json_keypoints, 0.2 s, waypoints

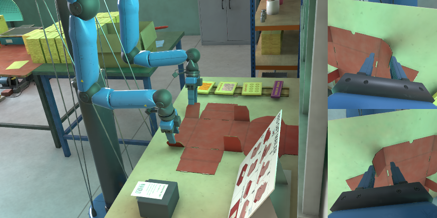R 332 -155 80, 0 30 -96, 0 96 30, 45. L 331 162 79, 0 -29 -96, -1 96 -29, 45. Base. Camera 819 -1398 925, -34 82 -47, 94 32 -12
{"right": {"points": [331.3, -190.5, 194.4, 331.4, -186.1, 70.1, 331.6, -124.0, 89.3]}, "left": {"points": [332.0, 197.3, 194.0, 331.3, 193.6, 69.7, 331.7, 131.0, 88.8]}, "base": [0.0, 0.0, 0.000]}

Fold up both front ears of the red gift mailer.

{"right": {"points": [332.5, -174.9, 198.1, 331.6, -154.9, 75.5, 331.9, -96.8, 101.6]}, "left": {"points": [332.9, 181.9, 197.3, 331.9, 161.4, 74.8, 331.9, 103.1, 101.3]}, "base": [0.1, 0.0, 0.000]}
